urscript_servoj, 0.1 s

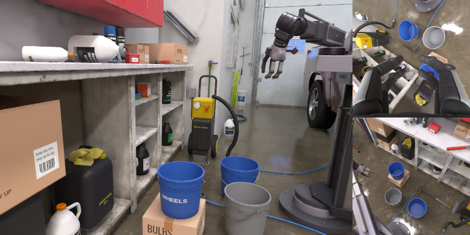R joints -67 93 135 -25 -110 -55, 383 537 970, 24 -47 -85, -39 75 -53, 31, tips 18 -23 146, 18 24 147, -18 24 147, -18 -24 146. Torso joints 848. Camera 344 1792 1004, 37 -90 -22, -92 -39 2
servoj([-1.1732, 0.093, 0.135, -0.4438, -1.9202, -0.9542])
rq_move(192)
set_thumb([0.018, -0.023, 0.146])
set_index([0.018, 0.024, 0.147])
set_middle([-0.018, 0.024, 0.147])
set_ring([-0.018, -0.024, 0.146])
set_torso([0.848])

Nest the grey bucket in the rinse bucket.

servoj([-1.1696, 0.092, 0.134, -0.4314, -1.9091, -0.9528])
set_thumb([0.018, -0.024, 0.146])
set_index([0.018, 0.024, 0.146])
set_middle([-0.018, 0.024, 0.146])
set_torso([0.821])
